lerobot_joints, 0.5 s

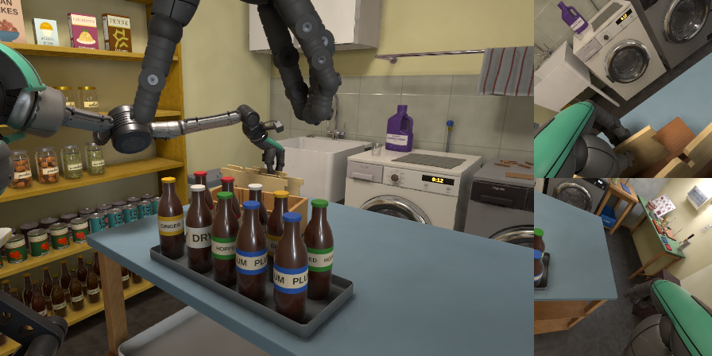R joints 122 83 -81 124 -91 91 -139, 400 -300 356, 0 0 -100, 100 0 0, 96, tips 15 -12 123, 21 106 124, 4 106 125, -13 107 122, -28 104 102. L joints 66 38 -31 42 29 -64 28, 667 520 93, 1 0 -100, -81 -58 -1, 1, tips 15 -38 124, 23 -54 126, 6 -55 125, -10 -40 63, -21 -39 57. Torso joints 303. Base. Camera 359 -559 368, 25 94 -25, 97 -25 1
{"right_j1.pos": 121.8, "right_j2.pos": 83.2, "right_j3.pos": -81.0, "right_j4.pos": 124.3, "right_j5.pos": -90.9, "right_j6.pos": 90.6, "right_j7.pos": -138.9, "right_grip.pos": 100, "right_thumb_x.pos": 15.0, "right_thumb_y.pos": -12.0, "right_thumb_z.pos": 123.1, "right_index_x.pos": 21.1, "right_index_y.pos": 105.6, "right_index_z.pos": 124.2, "right_middle_x.pos": 4.0, "right_middle_y.pos": 106.3, "right_middle_z.pos": 125.3, "right_ring_x.pos": -12.5, "right_ring_y.pos": 106.7, "right_ring_z.pos": 121.6, "right_little_x.pos": -28.1, "right_little_y.pos": 104.4, "right_little_z.pos": 102.2, "left_j1.pos": 65.7, "left_j2.pos": 38.0, "left_j3.pos": -30.5, "left_j4.pos": 42.2, "left_j5.pos": 28.9, "left_j6.pos": -63.5, "left_j7.pos": 27.5, "left_grip.pos": 1, "left_thumb_x.pos": 15.1, "left_thumb_y.pos": -38.4, "left_thumb_z.pos": 123.8, "left_index_x.pos": 23.4, "left_index_y.pos": -54.3, "left_index_z.pos": 125.7, "left_middle_x.pos": 6.5, "left_middle_y.pos": -54.8, "left_middle_z.pos": 125.0, "left_ring_x.pos": -10.0, "left_ring_y.pos": -39.9, "left_ring_z.pos": 62.8, "left_little_x.pos": -21.1, "left_little_y.pos": -38.8, "left_little_z.pos": 56.8, "t1.pos": 302.7, "forward.pos": 0.0, "left.pos": 0.0, "turn_left.pos": 0.0}

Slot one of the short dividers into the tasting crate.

{"right_j1.pos": 121.8, "right_j2.pos": 83.3, "right_j3.pos": -81.0, "right_j4.pos": 124.3, "right_j5.pos": -90.9, "right_j6.pos": 90.6, "right_j7.pos": -139.0, "right_grip.pos": 100, "right_thumb_x.pos": 14.9, "right_thumb_y.pos": -12.0, "right_thumb_z.pos": 123.1, "right_index_x.pos": 21.1, "right_index_y.pos": 105.6, "right_index_z.pos": 124.2, "right_middle_x.pos": 3.9, "right_middle_y.pos": 106.3, "right_middle_z.pos": 125.3, "right_ring_x.pos": -12.6, "right_ring_y.pos": 106.7, "right_ring_z.pos": 121.6, "right_little_x.pos": -28.2, "right_little_y.pos": 104.3, "right_little_z.pos": 102.2, "left_j1.pos": 66.1, "left_j2.pos": 38.5, "left_j3.pos": -30.3, "left_j4.pos": 43.5, "left_j5.pos": 29.0, "left_j6.pos": -65.0, "left_j7.pos": 27.5, "left_grip.pos": 0, "left_thumb_x.pos": 17.0, "left_thumb_y.pos": -50.7, "left_thumb_z.pos": 119.9, "left_index_x.pos": 22.4, "left_index_y.pos": -47.9, "left_index_z.pos": 123.2, "left_middle_x.pos": 5.4, "left_middle_y.pos": -48.6, "left_middle_z.pos": 123.0, "left_ring_x.pos": -9.9, "left_ring_y.pos": -41.0, "left_ring_z.pos": 57.5, "left_little_x.pos": -20.8, "left_little_y.pos": -39.7, "left_little_z.pos": 52.9, "t1.pos": 302.8, "forward.pos": 0.1, "left.pos": 0.1, "turn_left.pos": 0.0}
